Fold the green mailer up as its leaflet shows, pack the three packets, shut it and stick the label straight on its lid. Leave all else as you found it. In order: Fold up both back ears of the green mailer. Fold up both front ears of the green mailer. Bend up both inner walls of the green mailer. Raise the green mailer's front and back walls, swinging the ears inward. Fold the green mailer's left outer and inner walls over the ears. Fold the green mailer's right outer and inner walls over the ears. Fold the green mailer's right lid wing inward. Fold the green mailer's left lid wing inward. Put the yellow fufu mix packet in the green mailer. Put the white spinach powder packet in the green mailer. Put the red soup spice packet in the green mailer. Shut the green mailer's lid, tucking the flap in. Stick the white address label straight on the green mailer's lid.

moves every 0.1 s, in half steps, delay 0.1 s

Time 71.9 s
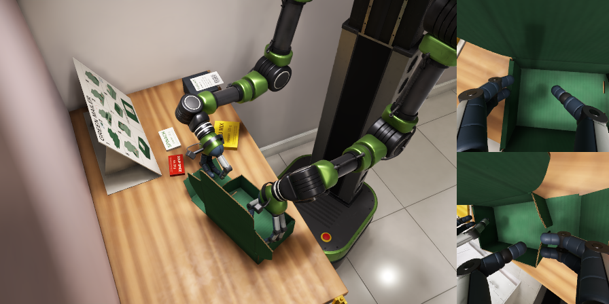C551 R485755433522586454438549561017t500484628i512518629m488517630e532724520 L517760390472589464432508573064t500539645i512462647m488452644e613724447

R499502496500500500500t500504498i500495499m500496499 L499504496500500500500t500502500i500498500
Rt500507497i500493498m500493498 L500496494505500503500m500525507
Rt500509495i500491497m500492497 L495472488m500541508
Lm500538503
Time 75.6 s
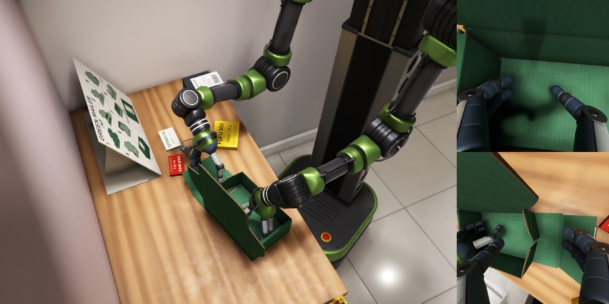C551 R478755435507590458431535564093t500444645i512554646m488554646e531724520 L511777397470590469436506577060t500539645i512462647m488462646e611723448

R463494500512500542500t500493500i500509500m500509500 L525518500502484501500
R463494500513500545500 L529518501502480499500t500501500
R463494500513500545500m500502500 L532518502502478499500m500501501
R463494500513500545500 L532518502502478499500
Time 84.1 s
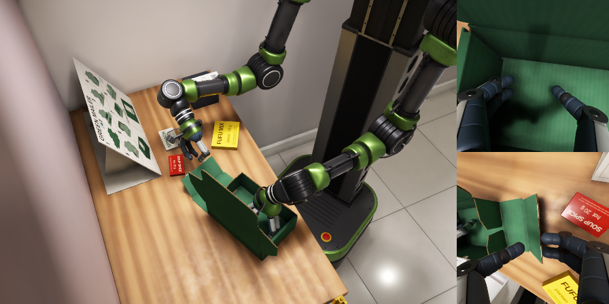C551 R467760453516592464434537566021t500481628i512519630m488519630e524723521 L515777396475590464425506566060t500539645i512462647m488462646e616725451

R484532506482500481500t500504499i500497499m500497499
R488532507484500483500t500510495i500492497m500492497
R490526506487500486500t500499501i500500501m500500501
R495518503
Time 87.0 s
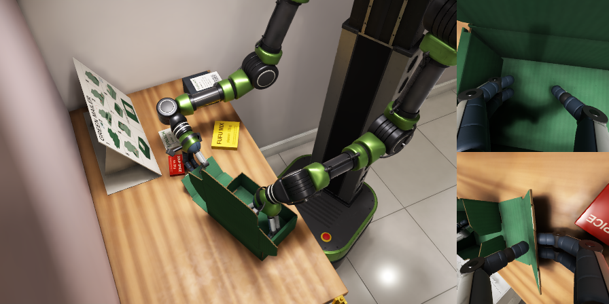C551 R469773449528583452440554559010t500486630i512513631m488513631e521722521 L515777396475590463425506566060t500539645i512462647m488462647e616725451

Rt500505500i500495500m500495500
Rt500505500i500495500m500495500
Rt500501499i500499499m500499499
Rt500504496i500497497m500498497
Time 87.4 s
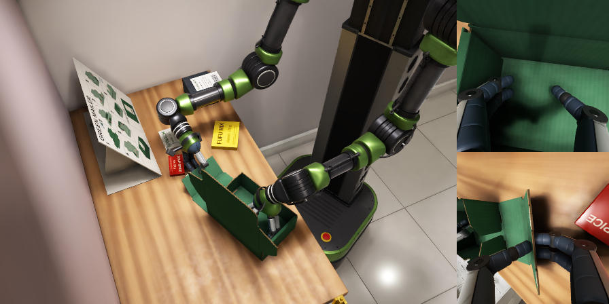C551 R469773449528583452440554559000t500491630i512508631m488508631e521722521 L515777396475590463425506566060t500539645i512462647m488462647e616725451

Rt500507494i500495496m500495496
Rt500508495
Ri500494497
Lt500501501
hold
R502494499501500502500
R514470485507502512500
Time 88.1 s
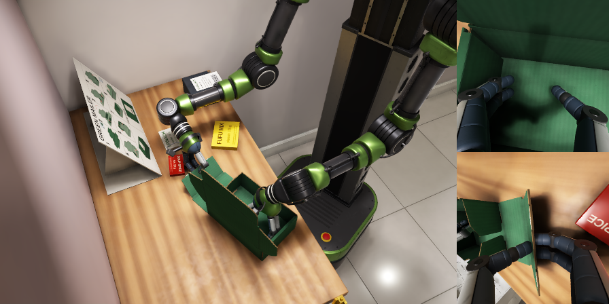C551 R469773449528583452440554559000t500492629i512508630m488507630e521722521 L515777396475590463425506566060t500539646i512462647m488462647e616725451

R529440470512504526500 Lm500499501
R545416454517506538500
R558406443518508542500
R569410433519506544500
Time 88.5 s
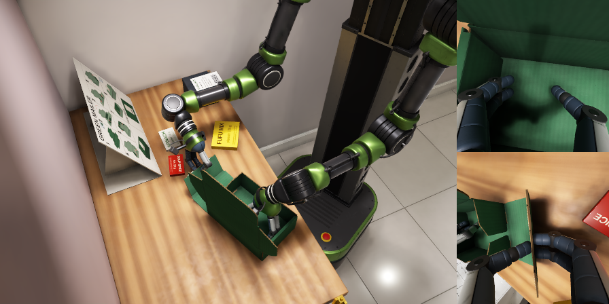C551 R471769447521587455437547562000t500492629i512507630m488507630e527724521 L515777397475590464425506566060t500539646i512462647m488462647e616725451

R575422429518506542500
R572438430519504538500
R558458443515504531500
R520484480502502515500 Lm500500502
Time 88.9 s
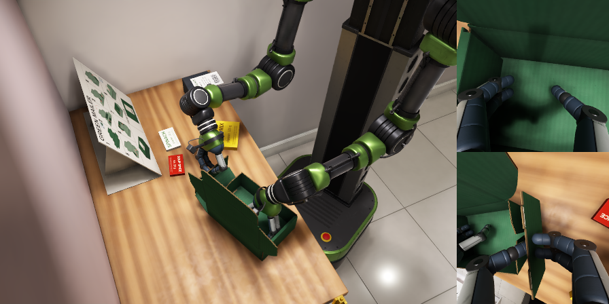C551 R482755436496594466430522568001t500490631i512508631m488510629e535725522 L515777396474590464425506566060t500539646i512462647m488462646e616725451

R478512521490502499500t500510493i500495497m500493499
R444538554478502488500
R431554565472502480500
R447548552477502484500 Lt500502500
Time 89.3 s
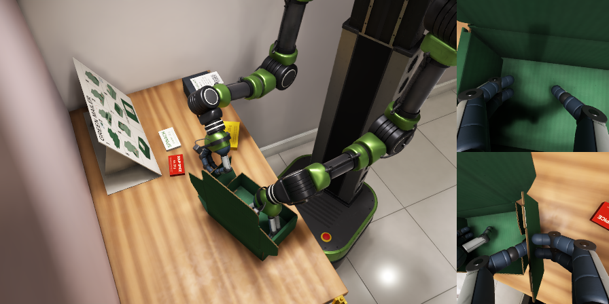C551 R482754436491594466430519569000t500491630i512507630m488509629e537725523 L516777396475590464425506566060t500539646i512462647m488462646e616725451

hold
R486514513
hold
L510530503
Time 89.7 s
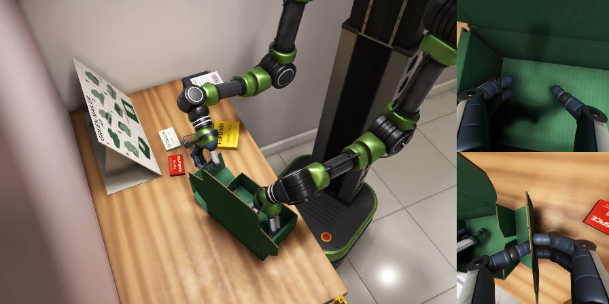C551 R475760443498590457432530567000t500492629i512507630m488508630e536726525 L516777396475590463425506566060t500539645i512462647m488462646e616725451

hold
hold
hold
Rt500505498i500497500m500498501
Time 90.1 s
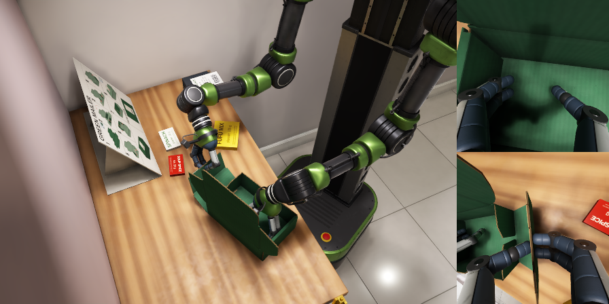C551 R475760443498590457432530567000t500492629i512507630m488508630e536726525 L516777396475590463425506566060t500539645i512462647m488462646e616725451

Rt500490511i500511511m500512512
Rt500462520i500538519m500535520
Rt500442516i500553516m500554516 Lt500502501
Rt500447505i500549506m500550505
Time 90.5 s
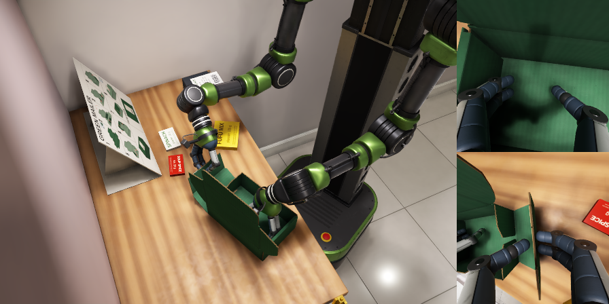C551 R475760443498590457432530567024t500480641i512520642m488521643e536726525 L516777396475590463425506566060t500539645i512462647m488462646e616725451

Rt500468497i500529498m500534496
Rt500486496i500516496
Ri500509497
hold
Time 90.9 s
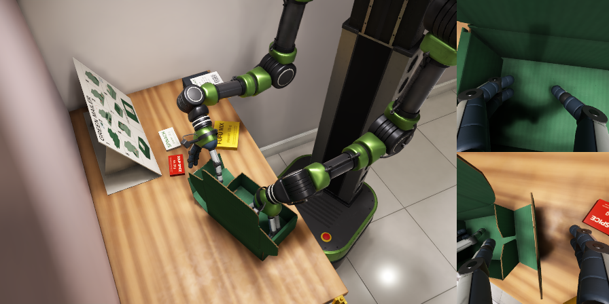C551 R475760443498590457432531567126t500427646i512568648m488572648e536726525 L516777396475590463425506566060t500539646i512462647m488462647e616725451

R502500494499498496500t500508500i500492500m500492500
R501500490497496489500t500512500i500488500m500488500
R500498484495494478500t500511500i500489500m500489500
R500498477492490467500t500510499i500491499m500490499
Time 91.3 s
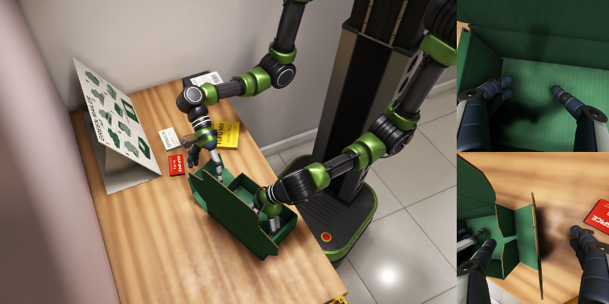C551 R475760443499590456432531567120t500430646i512568647m488568647e535725525 L516777396475590463425506566060t500539646i512462647m488462647e616725451

R501498473492488459500t500505501i500496501m500496501
R499498471491486454500t500501500i500499500m500499500
R501506471491488456500t500505500i500496500m500496500
R504520468492488461500t500515500i500488500m500488500
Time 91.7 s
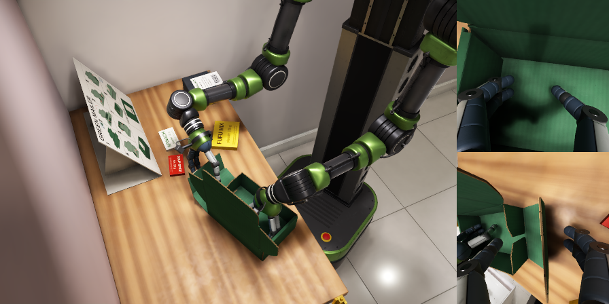C551 R476759439516587453435545562099t500441646i512558647m488558647e527724520 L516777396475590463425506566060t500539646i512462647m488462647e616725451

R516532465493492471500t500500499i500500499m500500499
R527542460496494482500t500496499i500503499m500503499 Lm500500501
R535530462492500492500
R533502469483508495500i500502500m500502500
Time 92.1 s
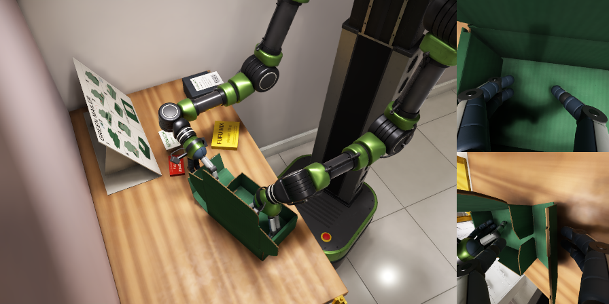C551 R478763434536579451443560556091t500446646i512554647m488554647e520721516 L516777396475590464425506566060t500539646i512462647m488462646e616725451

R529474477474516497500t500499500
R528456479470518496500 Lm500501502
R528454480470518494500
R526460480471514492500m500499500
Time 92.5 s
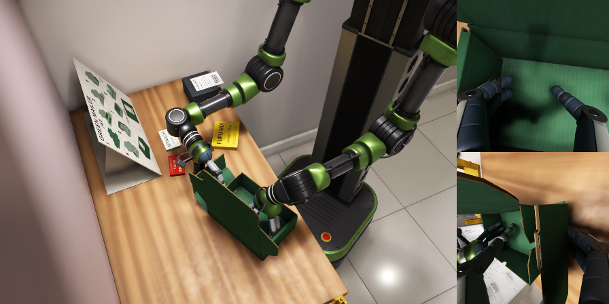C551 R482762429535573441447567552097t500443645i512557646m488557646e525723518 L516777396475590464425505566060t500539646i512462647m488462646e616725451

R524470481474512489500
R522476481474512487500 Lt500503500
R522482479476512489500i500498500m500497500
R525490478481512493500i500499500m500496501
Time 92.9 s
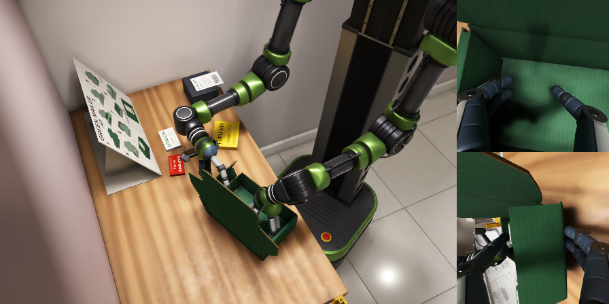C551 R486756426533562429454576545098t500443645i512557646m488559646e530724521 L516777396475590464425506566060t500539645i512462647m488462646e616725451

R522496479486510496500
Rm500495501
R511500490
Lt500502501
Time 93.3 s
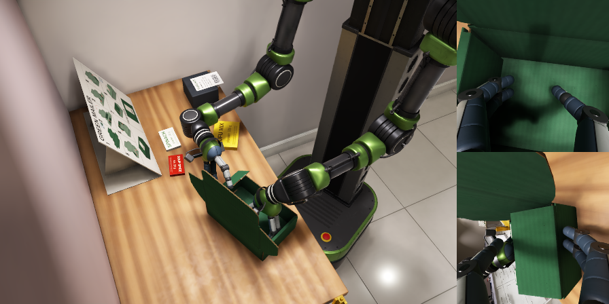C551 R489754424531555423458581541096t500443645i512556646m488557646e534725523 L516777396475590463425506566060t500539645i512462647m488462646e616725451

hold
hold
R498506499
R498512501501500502500t500502500i500499500
R495516503503500503500t500506501i500496501m500495501
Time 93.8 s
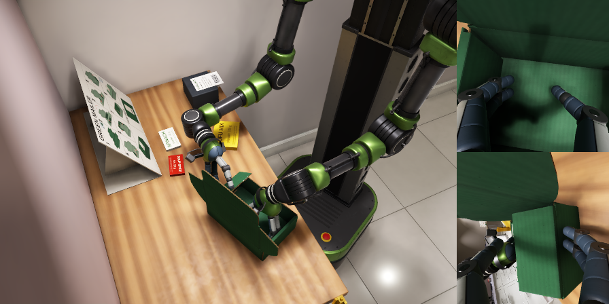C551 R489754423531554422459582541096t500443645i512556646m488557646e534725523 L516777396475590463425506566060t500539645i512462647m488462646e616725451

R497518503507500506500t500505500i500495500m500499500
R495516503t500504500i500497500m500497500
R498514501505500505500t500504500i500497500m500496500
R498514499508500508500t500506500i500495500m500493500
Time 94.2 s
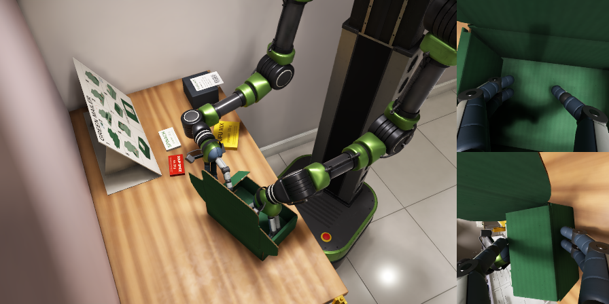C551 R489756424529557423457580542087t500448646i512552647m488553647e534725523 L516777396475590463425506566060t500539645i512462647m488462646e616725451

R503514497515500514500
R506514493519500522500t500506500i500495500m500494500
R511514490522502526500t500506500m500495501
R513516489525504531500
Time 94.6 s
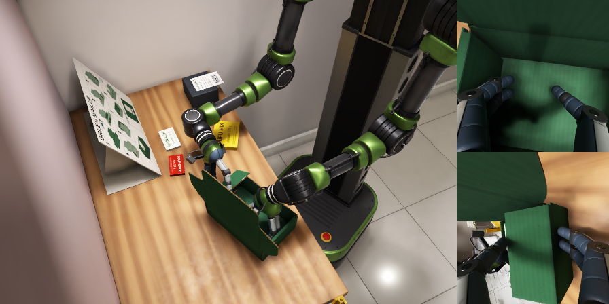C551 R488758424526562426453575546081t500450645i512548647m488550646e535725523 L516777396475590463425506566060t500539645i512462647m488462646e616725451

R514516487526504534500
R514518487526506536500
R513518489525506538500t500503500m500495500
R513518489525506540500t500506500i500495500m500492500
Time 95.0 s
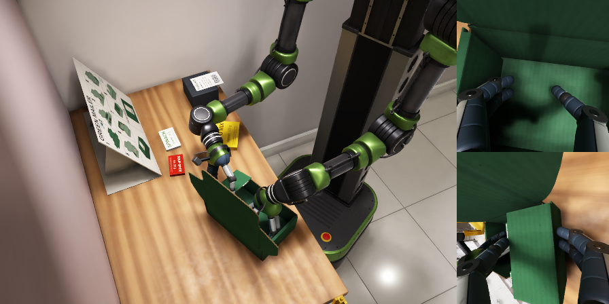C551 R490761423512576436441557557077t500453645i512546647m488549646e538726524 L516777396475590463425506566060t500539645i512462647m488462646e616725451

R511518490522506541500t500506500m500492500
R508520492520506542500t500508500i500494500m500491500
R505522495516506541500t500508499i500494500m500491500
R505524497513506538500t500509499i500492500m500490500
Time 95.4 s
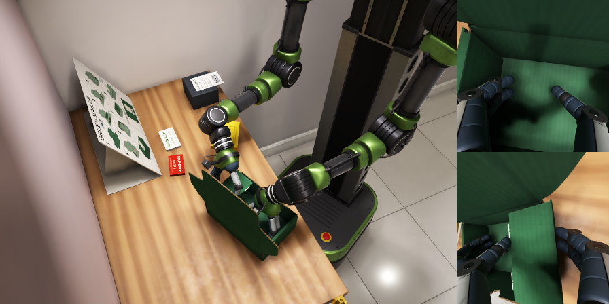C551 R491764422493584446433536565071t500456646i512543647m488545646e542726526 L516777396475590463425506566060t500539645i512462647m488462646e616725451

R503526497507504535500t500510499i500491499m500490500
R501528496504504530500t500511499i500490499m500489500
R499528498502502525500t500511499i500489499m500488499
R498526499501502521500t500511499i500488499m500488499
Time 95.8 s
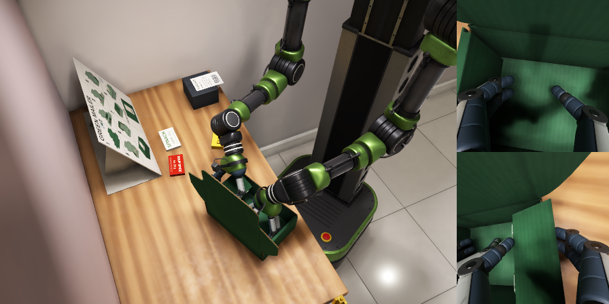C551 R491767422474584452430518569057t500464645i512537646m488539646e545726529 L516777396475590463425506566060t500539645i512462647m488462646e616725451

R496524501501502519500t500511498i500488499m500487499
R496522501502502517500t500512498i500489499m500487499
R496522501502500515500t500511497i500489498m500487498
R496522501505500514500t500510498i500488498m500486498
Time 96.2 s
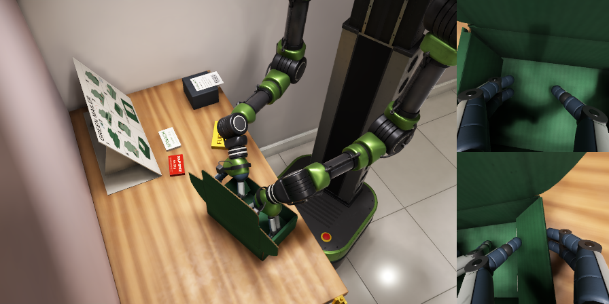C551 R490770422466581453429511570039t500473644i512529645m488530646e546726531 L516777396475590463425506566060t500539645i512462647m488462646e616725451

R494522500505500514500t500510498i500487497m500486497
R495520503500500515500t500509498i500487497m500486497
R495520503494500513500t500509498i500487497m500486497
R492522498485500509500t500510497i500488497 Lt500503501
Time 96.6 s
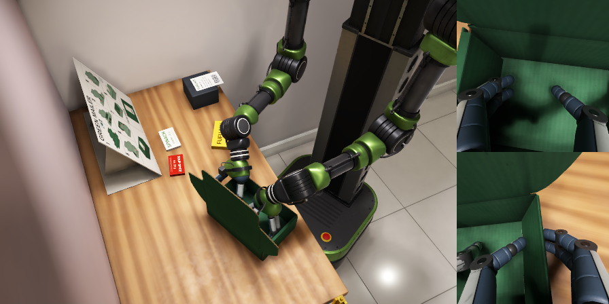C551 R489772423458578454429502570022t500482642i512521644m488522645e547726532 L516777396475590463425506566060t500539645i512462647m488462647e616725451

R489526493479500503500t500511496i500488497m500488497
R490526491477500502500t500506499i500493500m500492499
R494526492480502507500t500500501i500497501m500495500
R495524495487502509500t500496502i500500501m500498500
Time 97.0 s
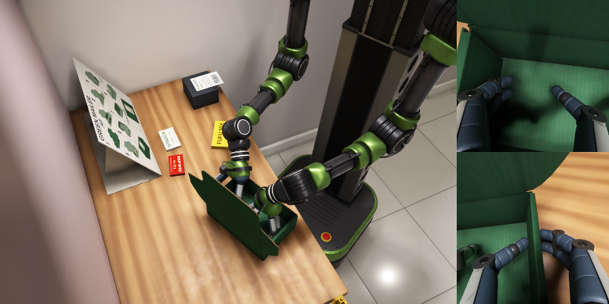C551 R488774423455572448428506570014t500487641i512517644m488518644e549726534 L516777396475590463425506566061t500539646i512462647m488461647e616725451

R497520497497502512500t500498501i500497499m500496499
R496516499503500511500t500509496i500490496m500488496 Lt500501500
R496514501508498510500t500517492i500487495m500485495
R496508501508498508500t500518492i500485495m500484495
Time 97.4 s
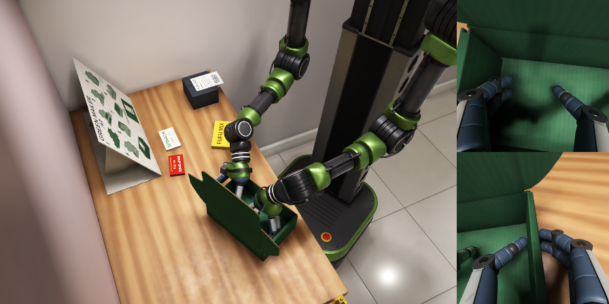C551 R487775423451569447429504570015t500485643i512516644m488517645e549726535 L516777396475589463425506566062t500541646i512462647m488461647e616725451

R496502501509498504500t500516493i500485495m500484495 Lm500502501
R498500501506498502500t500514494i500484494m500484494 Lt500499500
R498500499502498499500t500514494i500484494m500483494
R498500499499498498500t500516492i500483493m500483493
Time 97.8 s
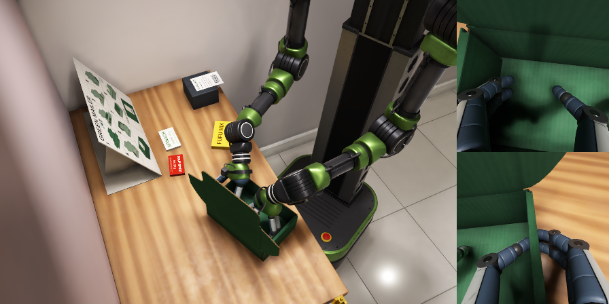C551 R486776423449571451429497571004t500491641i512512644m488512644e549727534 L516777396475590463425506566062t500540645i512462647m488461646e616725451

R498500499497498495500t500517491i500483493m500483493
Rt500517492i500484494m500484493
R498502499497498495500t500512495i500488496m500488495 Lt500499501m500503502
Rt500514494i500487495m500487495
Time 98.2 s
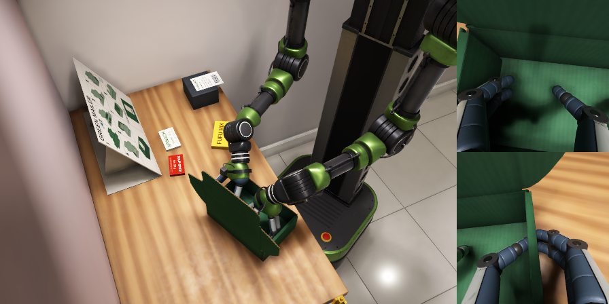C551 R486775423450571451429499570003t500491641i512511644m488511644e549727534 L516777396475590463425506566062t500540645i512462647m488461646e616725451

Rt500517491i500485493m500484493 Lt500498501
Rt500520489i500483492m500482492
Rt500521488i500482491m500481491 Lm500504501
Ri500481491 Lt500498500
Rm500481491
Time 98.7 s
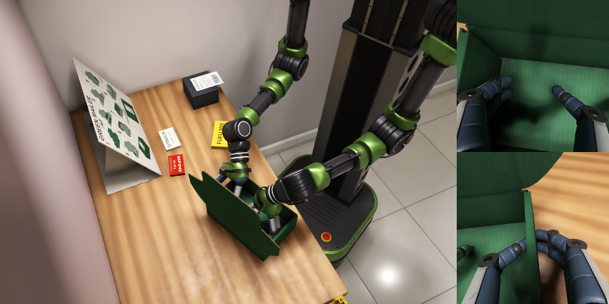C551 R486775423451572450428500570003t500491642i512510644m488511645e549726534 L516777396475590464425506566061t500540646i512462647m488461647e616725451

R499502498500500500500 Lm500505501
R497502495503498505500
R496504493504496509500
R496512491500496515500
R496522493496498515500 Lt500497500
R496528493 Lm500506501
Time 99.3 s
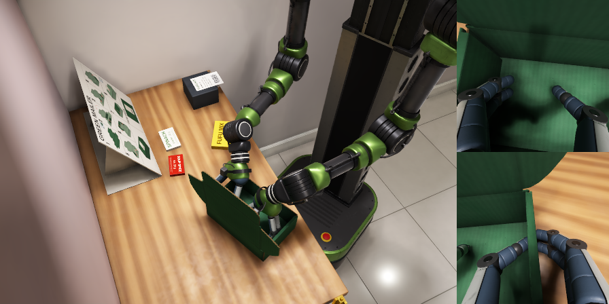C551 R486775423450571450428497569003t500491642i512511644m488511644e549726534 L516777396475590463425506566061t500540646i512462647m488461647e616725451

R495532495497500510500
R495534495
hold
Lt500497500m500506501
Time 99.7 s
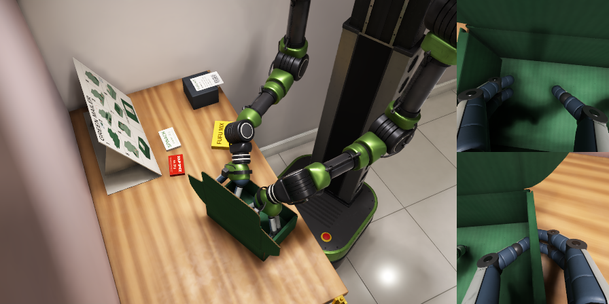C551 R486776423447569451428494569003t500491641i512511644m488510644e548726534 L516777396475589463425506566061t500540646i512462647m488461647e615725451

hold
hold
R495536495t500517492i500485494m500485494 Lm500506501
R495538495t500512495i500489496m500489496
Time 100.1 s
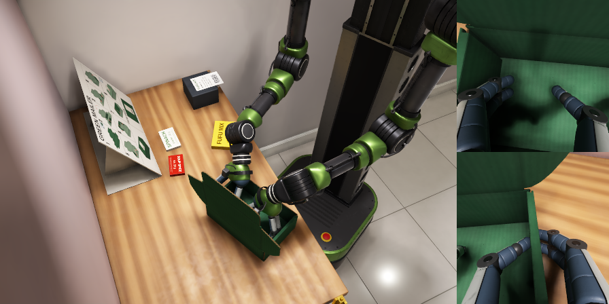C551 R486776423447569451428494569003t500491641i512511644m488511644e548726534 L516777396475589463425506566061t500540646i512462647m488461647e616725451

Rt500509497i500491497m500492497 Lt500497500
Rt500506498i500494498m500494498 Lm500506501
Rt500502499i500497499m500497499
Rt500499500i500499500m500499500
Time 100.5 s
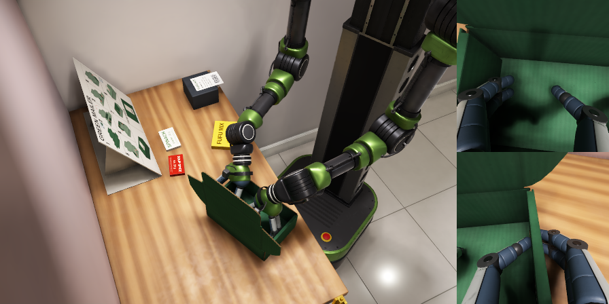C551 R486776423446569451429493570004t500491641i512512645m488512645e548726534 L516777397475589463425506566060t500539645i512462647m488462646e616725451

Rt500498500i500501500m500501500
Rt500497500i500502500m500502500
Rt500496500i500503499m500503500
Rm500503500
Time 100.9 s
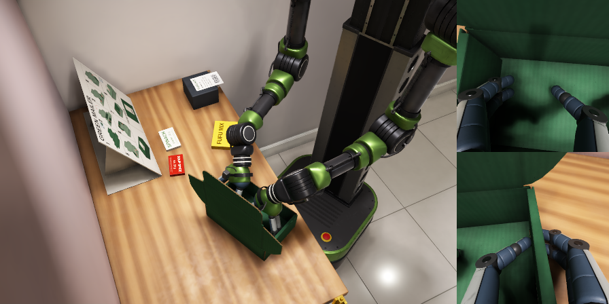C551 R486777422445569452429492570008t500489642i512514645m488513644e548727533 L516777397475590463425506566059t500539645i512462647m488462646e616725451

Rm500503501
Ri500501500m500504501
Rm500504502 Lt500499500m500505501
hold
R496526501
R496522501494494500500t500494501i500506501m500511503
R498504501495494495500t500484503i500514502m500523504 Lt500499501
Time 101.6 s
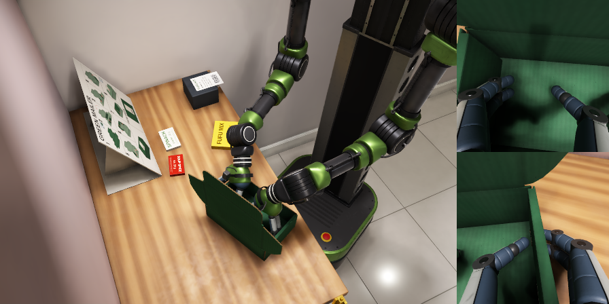C551 R486777422445568452429492570013t500486642i512517644m488514643e548726533 L516777397475590463425506566059t500539645i512462647m488462646e616725451

R498482501497494489500t500483503i500514502m500527504 Lm500504501
R496460501498494483500i500510501m500527503
R496442499499496481500t500494501i500505500m500520501
R498448499500498485500t500497501i500503500m500500499
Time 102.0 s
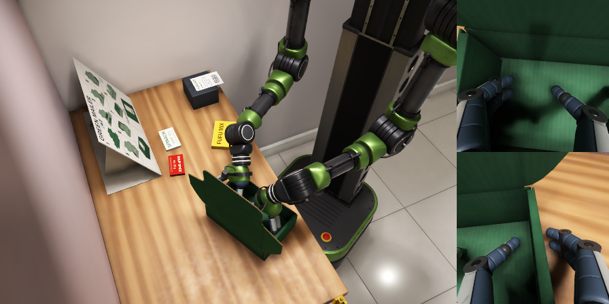C551 R486776422448571452428495570047t500469645i512530646m488538647e548727533 L516777397475590463425506566059t500538645i512462647m488462646e616725451

Rm500491500
R501488498501500496500m500490500 Lt500501501
Rm500494500
Rm500497500 Lm500505502
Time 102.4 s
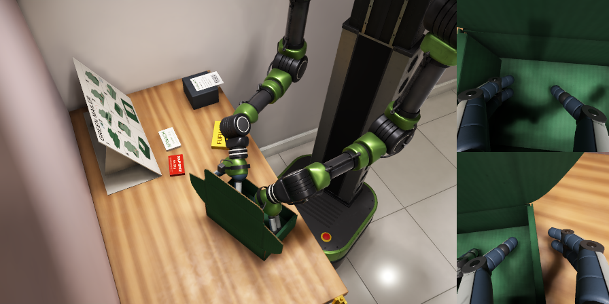C551 R486769423453574451428500569051t500466646i512533646m488536647e547727533 L516777397475590464425506566059t500538646i512462647m488461646e616725451

Lt500502501
Lt500502500
hold
Lt500502500m500505501
R499504498
hold
Lt500502501
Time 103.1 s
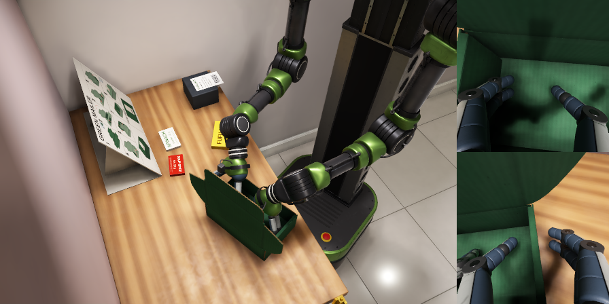C551 R486769422453574451428500569050t500466646i512533646m488533647e547727532 L516777397475590463425506566059t500539645i512462647m488462646e616725451

hold
hold
R499510498498498499500t500509500i500492501m500491500
R499518496498498501500t500502499i500499500m500498499
R500524494495496503500t500505499i500496500m500496499 Lt500503501
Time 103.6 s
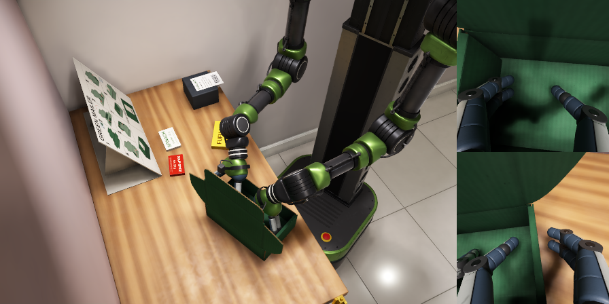C551 R486770422454574451427500569046t500468646i512531647m488532647e547727532 L516777397475590464425506566059t500539645i512462647m488462646e616725451

R500528494495496503500t500505500i500495500m500495500
R500528494493496502500t500504500i500495500m500496500 Lm500504502
R500528494493496502500t500504500i500495500m500496500
R500532494490498506500t500500501i500499500m500500501
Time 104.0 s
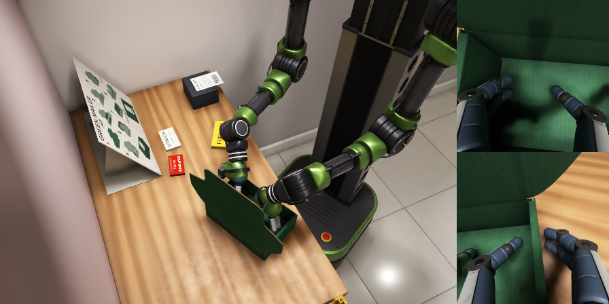C551 R486774421454572448426501567034t500475645i512525647m488525646e547727532 L516777397475590464425506566059t500539646i512462647m488462647e616725451

R499534496492498508500t500503499i500497499m500497499 Lt500503500m500504501
R499532498494500509500t500502500i500498500m500497500
R499532498i500498500m500498500
Rt500505499i500496499m500497499 Lm500503501
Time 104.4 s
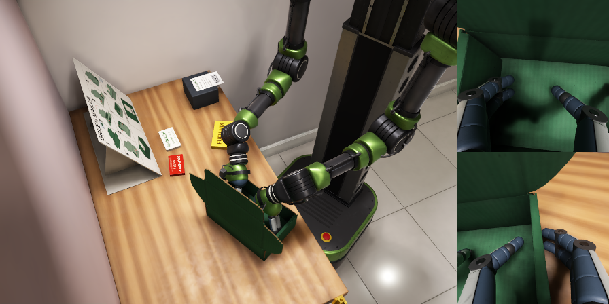C551 R486776421452568445426501567029t500477645i512522646m488523646e548726533 L516777397475590463425506566059t500539645i512462647m488463647e616725451

Rt500501500i500499500m500499500
Rt500499500 Lt500503501
Rt500498501
Rm500500501 Lm500502501
R499526498
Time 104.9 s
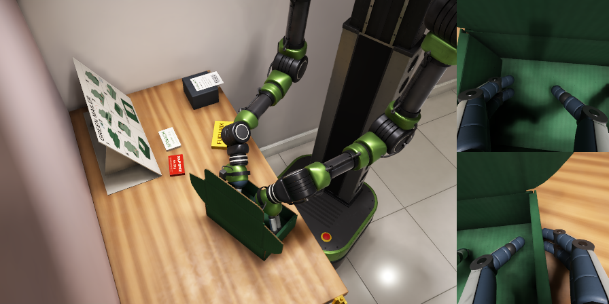C551 R485777421452570447426500567027t500477646i512521646m488521646e547726532 L516777397475590463425506566059t500539646i512462647m488463647e616725451

R499524498
R499510498
R499494498t500496500i500505500m500505501
R496476499496498501500t500489500i500512500m500515501 Lm500502501
R494460498501498498500t500489500 Lt500504500
R494444500506498493500m500508500
